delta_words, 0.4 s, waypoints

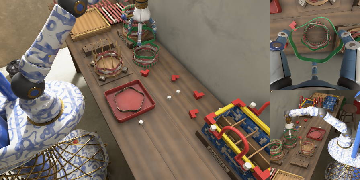R 25 575 850, 0 100 0, 13 0 99, 138, tips 0 -80 146, 66 36 147, -67 37 147. Base. Camera 757, -1 77 63, 100 1 0

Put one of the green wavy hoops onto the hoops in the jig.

R left 133 up 5 near 53 tipaway 0 close 14t500518504i470486504m529486504 B500500500
